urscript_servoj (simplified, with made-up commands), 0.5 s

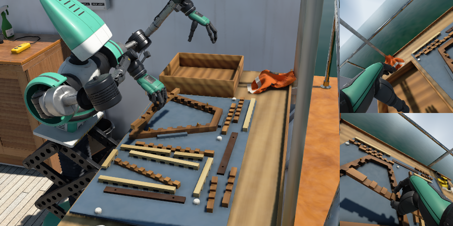R joints 123 19 -88 125 75 -100 119, 392 46 968, 3 10 -99, 97 -23 0, 0, tips 14 32 124, 21 61 125, 6 34 76, -12 62 122, -19 33 63. L joints 56 82 1 99 83 -98 9, 462 473 1101, 0 0 -100, -100 0 0, 96, tips 15 12 123, 21 -106 124, 4 -106 125, -12 -107 122, -28 -104 102. Torso joints 166. Base. Camera 918 -1235 1677, -31 82 -48, 95 32 -6
right: servoj([2.1431, 0.3260, -1.5367, 2.1803, 1.3050, -1.7401, 2.0784])
right: rq_move(254)
right: set_thumb([0.014, 0.032, 0.124])
right: set_index([0.021, 0.061, 0.125])
right: set_middle([0.006, 0.034, 0.076])
right: set_ring([-0.012, 0.062, 0.122])
right: set_little([-0.019, 0.033, 0.063])
left: servoj([0.9761, 1.4299, 0.0218, 1.7324, 1.4516, -1.7181, 0.1601])
left: rq_move(0)
left: set_thumb([0.015, 0.012, 0.123])
left: set_index([0.021, -0.106, 0.124])
left: set_middle([0.004, -0.106, 0.125])
left: set_ring([-0.012, -0.107, 0.122])
left: set_little([-0.028, -0.104, 0.102])
set_torso([0.166])
set_base([0.000, 0.000, 0.0000])

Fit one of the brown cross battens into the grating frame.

right: servoj([2.1341, 0.0538, -1.5337, 2.0390, 1.2592, -1.6556, 2.0230])
right: rq_move(255)
right: set_thumb([0.015, 0.040, 0.122])
right: set_index([0.020, 0.056, 0.124])
right: set_ring([-0.012, 0.061, 0.121])
left: servoj([0.9878, 1.4286, 0.0129, 1.7321, 1.4511, -1.7199, 0.1613])
set_base([0.000, 0.000, 0.0002])
